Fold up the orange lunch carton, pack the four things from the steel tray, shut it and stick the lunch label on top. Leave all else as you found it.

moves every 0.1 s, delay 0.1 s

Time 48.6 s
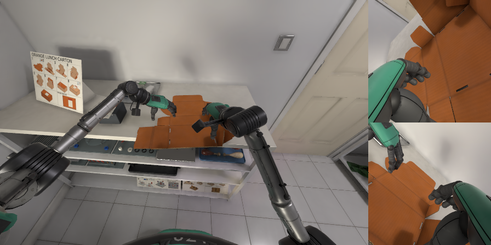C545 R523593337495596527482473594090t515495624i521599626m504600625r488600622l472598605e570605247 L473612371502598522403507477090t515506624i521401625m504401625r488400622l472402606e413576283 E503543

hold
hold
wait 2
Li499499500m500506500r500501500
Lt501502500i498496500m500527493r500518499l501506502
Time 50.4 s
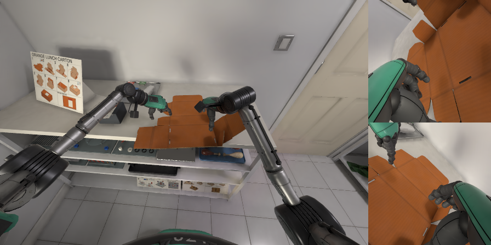C545 R522600355494600504469494595090t515495624i522599626m504600625r488600622l472598605e571594267 L469614375501595530403509476049t515497624i515410626m506456575r490460566l478460560e412577281 E503543

R499520547486492500500e499460545 L490506508506499501500t500487483i500510483
R500531533491495500500e501473527 L490506508506499500500i501510484
R501542518496497501500e501491508 L491506509506499500500t501490491i502509491
R501546506499499501500e499505496 L491506509507499500500t500497497i501504497
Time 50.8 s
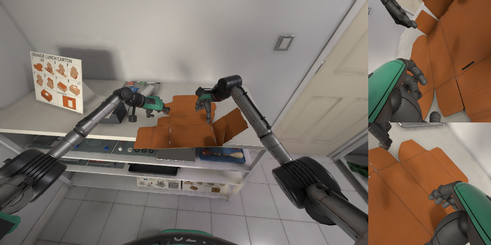C545 R522613369494599488461509592090t515495624i522599626m504600625r488600622l472598605e570582279 L464617379500592538403510476029t516484607i516423608m506456575r490460566l478460560e411578280 E503543

R500542501 L491505509507499500500t500497499i500503499
R500534499 L491508508505499500500i500502499
R500526499 L494510507504500500500t500493498i501508497m500500497r500500498l501500498
R500514500 L497510506503500500500t501497500i500502500m500500499r500500499l500500499
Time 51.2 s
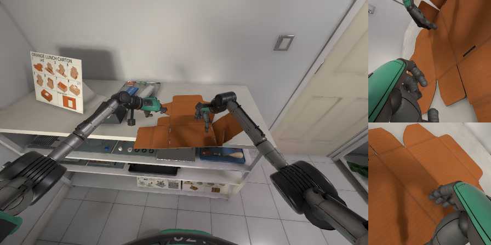C545 R522627370494599488461509592090t515495624i522599626m504599625r488600622l472598605e569586277 L461620383500589545404512476022t516479606i517428607m506456574r490460566l479460560e412579279 E503543

L498509505t501495499i501505499m500500499r500500499l500500499
R501505499 L499508505501500500500t500502501i499497502m500500501r500500501l500501501
L500508504t500501500m500500501
L500507504
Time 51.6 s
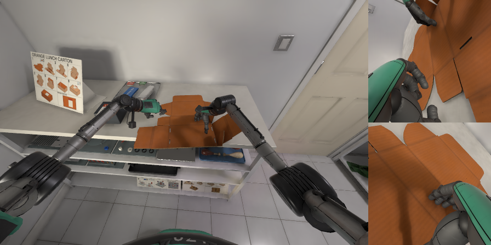C545 R522628370493599490461507592089t515495624i522599626m504598625r488600622l472598605e569586277 L460624385500588547404512476020t516477606i517429608m506456574r490460566l479461560e413580280 E503543

L500506503t500501500i500499500
Rm500502501
hold
Rm500503501
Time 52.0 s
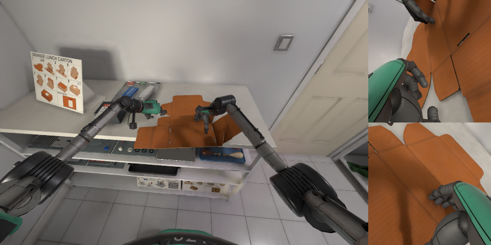C545 R522628370493599490461507592089t515495624i522599626m504598625r488600622l472598605e569586277 L460625386500588547404512476021t516478606i517428608m506456574r490460566l479461560e414580281 E503543

hold
L500502501
L501508501
Rm500504500 L502515500
L502518499
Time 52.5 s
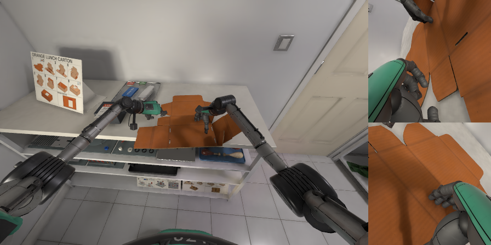C545 R522628370493599490461507592089t515495624i522599626m504598625r488600622l472598605e569586277 L461629386500588547404512476021t516478606i517428608m506456574r490460566l479461560e416581281 E503543

L502518500
L501517501
Rm499504501 L500517500
L500517500t502501502
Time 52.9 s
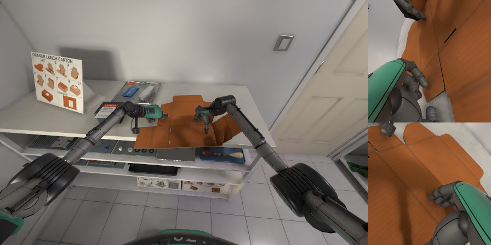C545 R522628370493599490461507592090t515495624i522599626m504601625r488600622l472598605e569586278 L461633387500588548404513476020t514477604i517427607m506456574r490460566l479461560e417583282 E503543

hold
Lt504502503
Rm501501500 Li500501501
Rm501501500 L501515500t505503504
R500507502 L504509496
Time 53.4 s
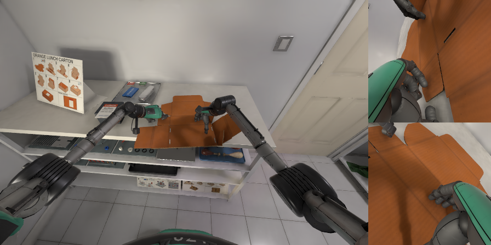C545 R522628371493599490461507592090t515495624i522599626m503601626r488600622l472598605e569586278 L461633387499588548404512476020t514477604i517427607m506456574r490460566l479461560e418583282 E503543

R500509502m501500500 L507504493t506503504i500501501
L508503494t507503504
L508504497t508502503
Rm500504501 L508505499
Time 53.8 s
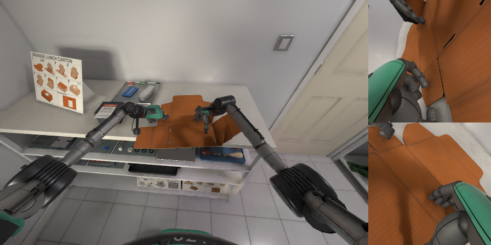C545 R522628370493599491461506592089t515495624i522599626m504598624r488600622l472598605e569586277 L463632385499588547404512476022t515480608i517428608m506456574r490460566l479461560e416583280 E503543

L508506499t507500501
R501508500m500503502 Lt507499500
L503506500
Rm500504502 L502503500t506498500
